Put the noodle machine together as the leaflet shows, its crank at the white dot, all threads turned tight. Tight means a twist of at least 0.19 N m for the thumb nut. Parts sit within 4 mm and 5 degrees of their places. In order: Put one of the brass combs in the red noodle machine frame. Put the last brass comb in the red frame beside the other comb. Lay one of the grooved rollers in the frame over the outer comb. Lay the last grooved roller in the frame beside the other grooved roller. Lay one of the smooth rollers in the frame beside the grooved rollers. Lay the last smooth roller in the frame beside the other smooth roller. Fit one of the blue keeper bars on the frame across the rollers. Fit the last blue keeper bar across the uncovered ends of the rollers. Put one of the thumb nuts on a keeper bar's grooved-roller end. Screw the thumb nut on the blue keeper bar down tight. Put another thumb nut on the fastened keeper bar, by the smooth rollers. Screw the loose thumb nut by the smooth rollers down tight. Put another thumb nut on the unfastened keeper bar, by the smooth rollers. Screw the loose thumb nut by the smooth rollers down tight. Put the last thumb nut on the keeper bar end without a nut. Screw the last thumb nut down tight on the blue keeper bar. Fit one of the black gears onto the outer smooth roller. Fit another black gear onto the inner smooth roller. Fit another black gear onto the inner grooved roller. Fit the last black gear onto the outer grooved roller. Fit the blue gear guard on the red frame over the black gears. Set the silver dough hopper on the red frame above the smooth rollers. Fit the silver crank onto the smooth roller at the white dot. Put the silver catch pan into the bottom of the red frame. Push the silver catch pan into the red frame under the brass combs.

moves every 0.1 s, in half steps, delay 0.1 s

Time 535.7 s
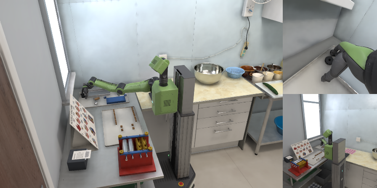C530 R348779738473595484445499584060t515496624i516598625m507544574r490540566e446747708

Rt500507500i499493500
hold
Rt500506500i499492500
Rt500506500i499490501
Rt500506500i499490501
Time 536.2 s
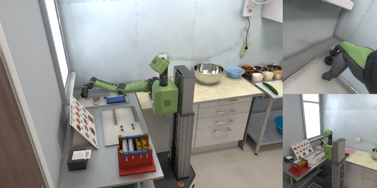C530 R348779739472595484445498584052t516503624i516597624m507544574r490540566e446747709

Rt499506500i498489501
Rt500505500i499497500
Rt500505500
Rt500505500
Rt500505500
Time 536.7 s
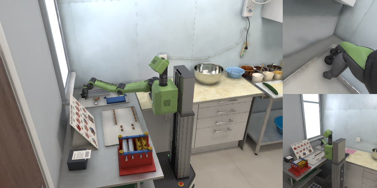C530 R348781738475595483445501584041t515510624i515588625m507544574r490540566e445746708

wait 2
Rt500503500
Rt500503500
hold
Rt500503500
hold
Rt500503500
Rt500501500i500495501
Rt500507499i500488500m500500498r500500499
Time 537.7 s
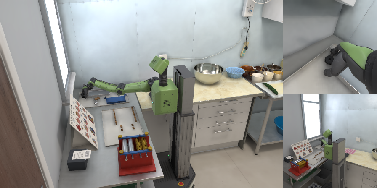C530 R348781738475595483445501584034t515516624i515588625m507544574r490540566e445746708

Rt501514498i501481499m500500497r500500497
Rt501518497i502480498m500500497
Rt501513497m500500497r500500497
Rt501516496i502484496m500500497r500500497
Rt501516496i501483496m500500497
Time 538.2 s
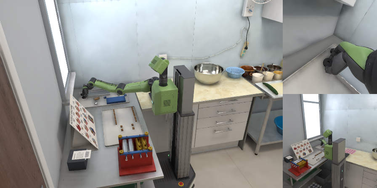C530 R348781738475595483445501584016t516528623i516573625m507544570r490540562e445746708

Rm500500497r500500497
Rt501517496i501483496m500500497r500501497
Rm500500497
Rm500500497r500501498
R500494500
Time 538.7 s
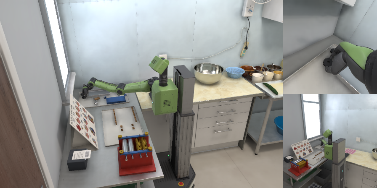C530 R348781738474595483445501584016t515528624i515572625m507544565r490541558e445746708

R500478500t502517495m500501498r500501499
R500464500t501514496i502485497m500501498r500501499
R500458500t501508498i502492499
R509458497t500506499i501493500r500501499
R523462489503502497500i501493499
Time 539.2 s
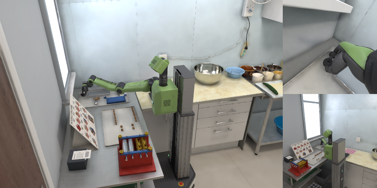C530 R348772738474595483445500584017t515528624i515573625m507545563r490542556e445744709

R542472483504504496500i501491499
R557482476506506495500t501510498i501490498
R569494471507504493500t501512497i501488498
R573504470507504493500t502514496i501487497
R563510477506504492500t502516495i502484496
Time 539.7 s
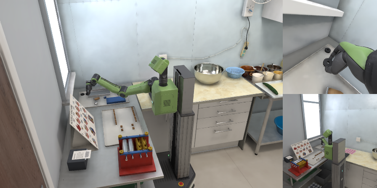C530 R364769732478597490449497586016t515527624i515572625m507545563r490543556e453759712

R546514485503504492500t502518495i502482496
R527512491
R513506496
R503502500500500497500
R500500500
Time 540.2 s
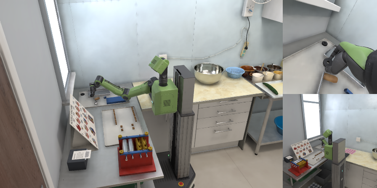C530 R371771730481598492451498587016t516528624i515572625m507545563r490543556e456763714

hold
R501496499
R500490500e500492500
R500482500e500482500
R500472500e501472501
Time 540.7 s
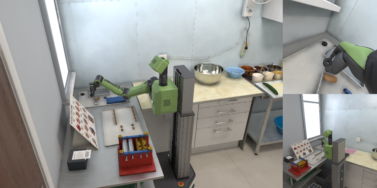C530 R371769730482598492450498587016t516528624i515572625m507545563r490543556e456761714

R501464499e501464501
R500456500e500458500
R500450500e497454500
R500448500e497454500
R501452499e500456500
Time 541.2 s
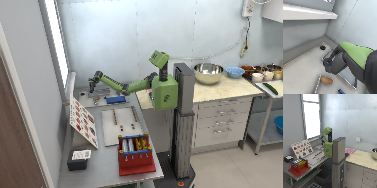C530 R371757730482598492450498587016t516528624i515572625m507545563r490543556e456749714

R501454499e500458500
R499456499e500458500
R499456499e500456500
R500456500e500456500
R500456500e500458500
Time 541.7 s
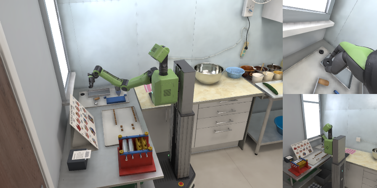C530 R371745730482598492450498587016t516528624i515572625m507545563r490543556e455737714

R500458500e500460500
R500460500e500460500
R500458500e500460500
R500458500t500517495e500460500
R501460499e500462500
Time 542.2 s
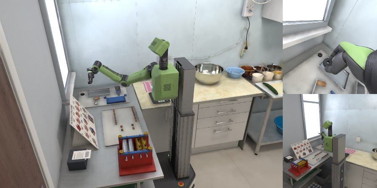C530 R371734730482598492450498587016t516528624i515572625m507545563r490543556e455726714

R500462497e501462499
R499458499e500458500
R500456500e500458500
R500458500e500460500
R500460500e501462501
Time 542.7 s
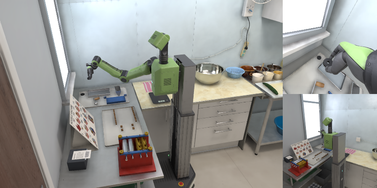C530 R371723730482598492450498587016t515528624i515572625m507545563r490543556e455715714

R500460500e500462500
R501460499e500462500
R501460499e500462500
R500462500e500462500
R500464500e500462500
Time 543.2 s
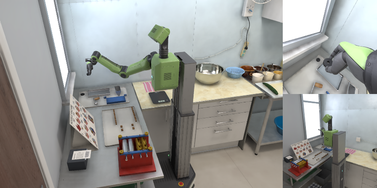C530 R371712730482598492450498587016t515528624i515572625m507545563r490543556e455705714

R499468499e503464500
R500478497e506472500
R501488499
hold
hold
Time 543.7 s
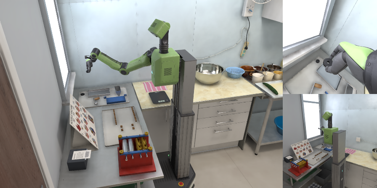C530 R371707730482598492450498587016t515528624i515572625m507545563r490543556e456699714

hold
hold
hold
B495500495
B485500485
B473501473
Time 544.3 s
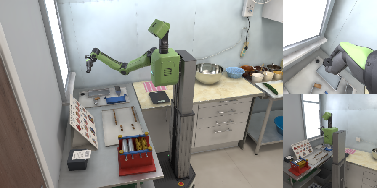C530 R372708732482598492451498587016t515528624i515572625m507545563r490543556e460699716

R510494505t502514496i503485497 B461501462
R513492505t501508498i502491498 B452502453
R507494502t501506499i501494499 B444503446
B439503441
B436504439
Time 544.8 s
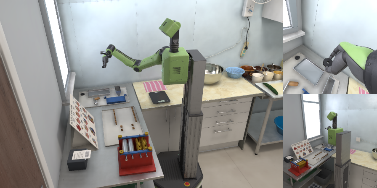C530 R415708763481598495466498594017t515527624i516573625m507545563r490543556e501699733

R503496497t501507498 B434504436
Rt501511497i501489498 B435504439
Rt501513497i501487498 B438503443
Rt501509498i501491498 B444503447
B452503453
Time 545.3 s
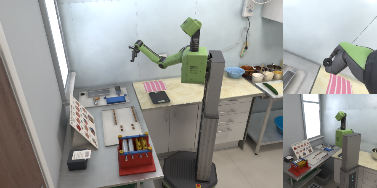C530 R482707793480598500489498599016t515528624i515573625m507545563r490543556e557699744

R496502498 B461502462
Ri501491499 B471501475
R493502498 B482501486
R492502497
B500501504
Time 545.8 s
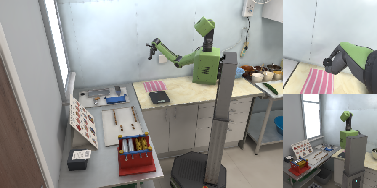C530 R515707801480598502500498600017t515528624i515573626m507545563r490543556e580699745

B501501512
Rt501511497i501488497 B501501520
Rt501513497i501486497 B500501528
R502496496t502515496i502484497 B500501535
R497498497t502516496 B500501542
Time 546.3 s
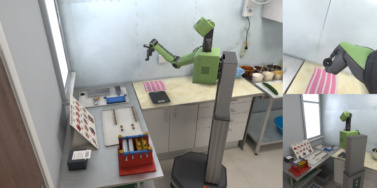C530 R503707793480598500493498600016t515527624i515572625m507545563r490543556e571699741

Rt501510497i501491498 B500501549
R496500498i501490498 B500501556
Rt501512497i501488497 B500501562
Rt501514496i502486497 B500501566
B499501571
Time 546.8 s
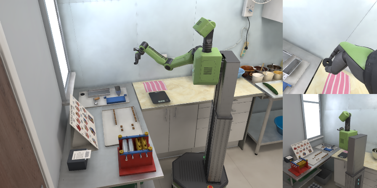C530 R472707765480598496472498596015t516528624i515572625m507545563r490543556e549699727

R500500497t500508498i501492498 B499501575
Rt500509498i501491498 B500501579
Rt501512497i502488498 B500501580
R499498499500500500500t501514496i502486497 B499501582
Rt501516496i502484497 B499501584
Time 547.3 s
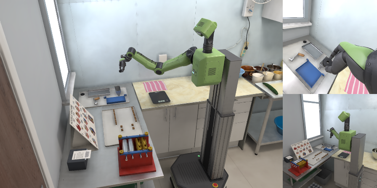C530 R442707717482598490446498584015t515528624i515572625m507545563r490543556e525699702

R501498499t502518495i502482496 B499501585
Rt502519494i502481495 B499501584
B499501583
B500501581
Rt502517495 B500501578
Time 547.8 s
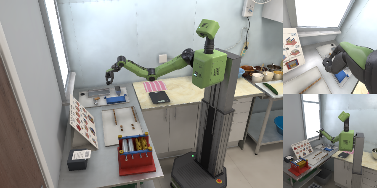C530 R425707656486598485422499563014t516529624i515572625m507545563r490543556e510699668

Rt501511497i502488498 B499501574
B499501570
Rt500513496i502486497 B499501566
Rt501515495i502483496 B499501561
R500498500t501517495i502481496 B499501555
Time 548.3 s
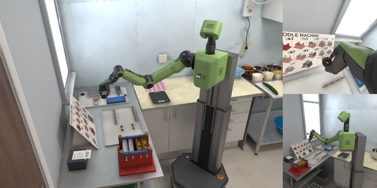C530 R427707603491598482408499540015t516529624i515572625m507545563r490543556e505699638

Rt501518494i502480495 B499501549
Rt501514496i502484496 B499501542
R501498501t500508498i501491498 B499501535
Rt500509498i502490498 B499501528
R500500503t500511497i502488498 B499501520
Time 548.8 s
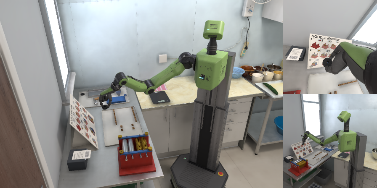C530 R435707572494598481403498525015t515528624i515572625m507545563r490543556e506699621

Rt501514496i502486497 B499501512
Rt501516495i502484496
R499498501t502518494i503482495
Rt502519494i503481495
hold
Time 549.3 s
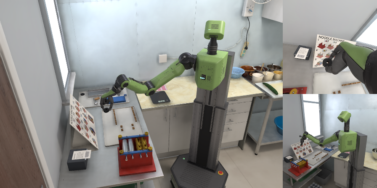C530 R437707567494598481402498522015t515529624i516572625m507545563r490543556e506699619

hold
R500520492491504508500 B500500500
R501544483480506516500
R507570475465508524500
R514586474448508527500
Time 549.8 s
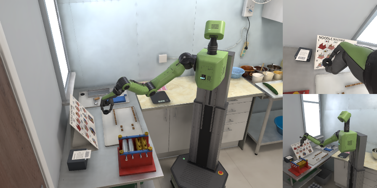C530 R436713564485595472404493525014t515529624i516572625m507545563r490543556e510707625

R530598477437504523500t502517495i501484496
R543596484432498515500t502519494i501482495
R557590493428494505500
R564582501428490493500
R572574510430488483500
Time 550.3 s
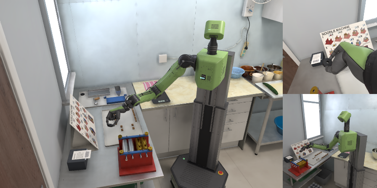C530 R446737559475560424405498530014t515529624i514572625m507545563r490543556e524723651

R576566517431486476500
R581560523435484468500
R583556527439486464500
R584548528441486460500
R584540526443486460500
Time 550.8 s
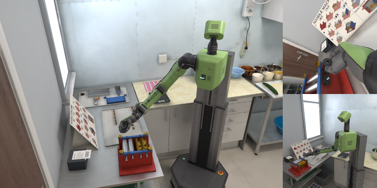C530 R467752563495509401407536508014t515529624i514572625m507545563r490543556e536728668

R582536511449490463500
R572528493456494470500t501513497i502487498
R549514473472498485500t501511497i502489498
R522504465490500498500t501508498i502492499
R508498476498502504500i502491498
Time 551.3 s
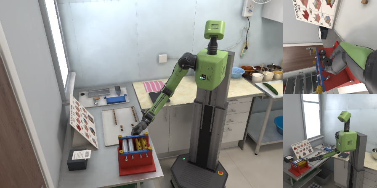C530 R485757561499472404419557484015t515529624i514572625m507545563r490543556e548734664

R502500493
Ri501491498
R500498503500500500500
hold
R501500499
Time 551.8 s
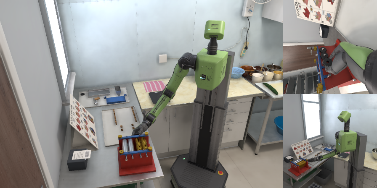C530 R485757560499472404419556484015t515529624i515573625m507545563r490543556e549735663

R502502496497498503500
R504504493493498504500
R505502490493498504500
R503500489497500503500
R502500487
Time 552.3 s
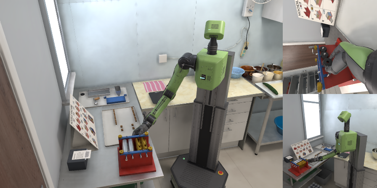C530 R486758558501468405417553481015t515529624i515573625m507545563r490543556e550736660

R502500490
R502500493
R500500497501500501500
hold
R500498500500500500500
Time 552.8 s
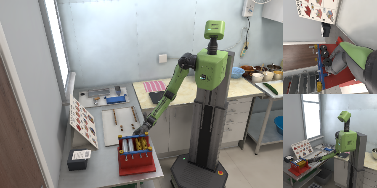C530 R486758556500468405417552482015t515529624i515573625m507545563r490543556e550736659

hold
R501500499
R503500492
R503500486499500501500
R502500485500500503500
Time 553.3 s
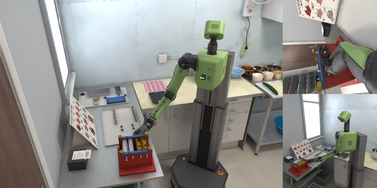C530 R486758555500468405417552482015t515529624i515573625m507545563r490543556e550737657

R502500487
hold
R501500499500500500500
hold
hold
hold
